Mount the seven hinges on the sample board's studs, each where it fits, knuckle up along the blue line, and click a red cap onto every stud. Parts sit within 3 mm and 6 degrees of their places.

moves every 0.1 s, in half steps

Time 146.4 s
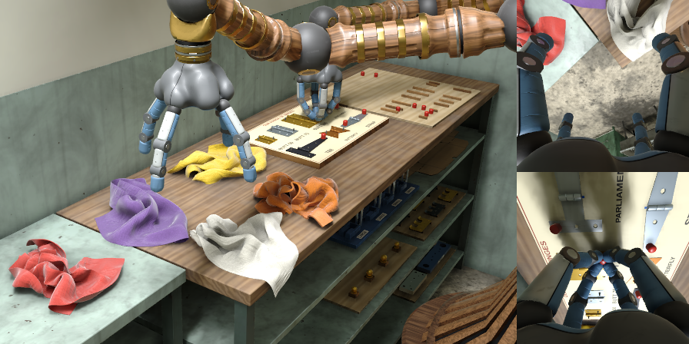C525 R547675727500600500514500401007t500486678i514500678m500513678r487500678e636605782 L474620520500600500549500587195t500610679i610500679m500390679r390500679e528590599

R503502500t500499500i501500500m500501500r499500500
Rt500499500i501500500m500501500r499500500
Rt500498499i501500499m500501499r499500499
Rt500498499i502500499m500502499r498500499
Rt500497499i503500499m500503499r497500499
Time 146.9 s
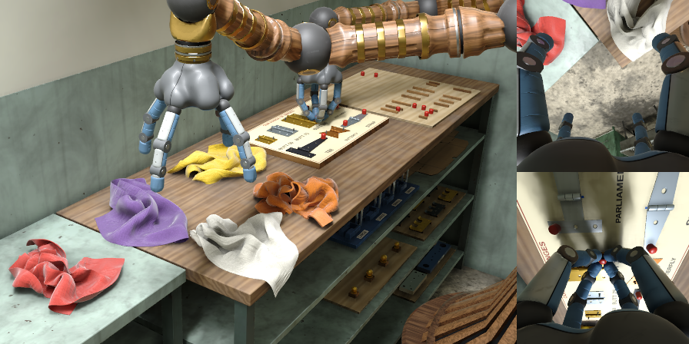C525 R547675727500600500514500401013t500483678i516500678m500516678r484500678e636606782 L474620520500600500549500587195t500610679i610500679m500390679r390500679e528590599

Rt500498500i503500500m500503500r497500500
Rm500503501r497500501
Rt500499501i502500501m500503501
Rt500499501r498500501
Rt500499501
Rt500499501i501500501
R502494501
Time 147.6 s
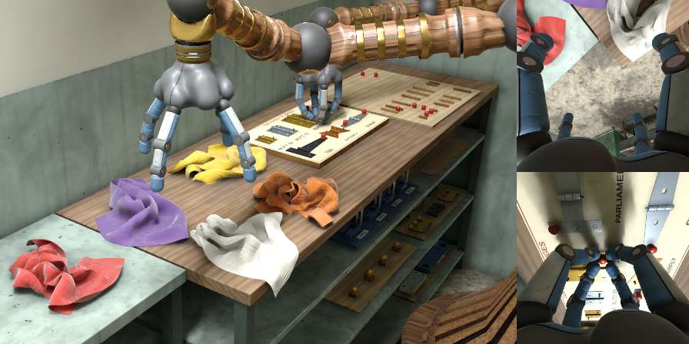C525 R547675727500600500514500401021t500480679i520500679m500520678r480500679e636606782 L474620520500600500549500587195t500610679i610500679m500390679r390500679e528590599

R503478502
R507458508
R519450531
R532454561e540476534
R544474582e559484541
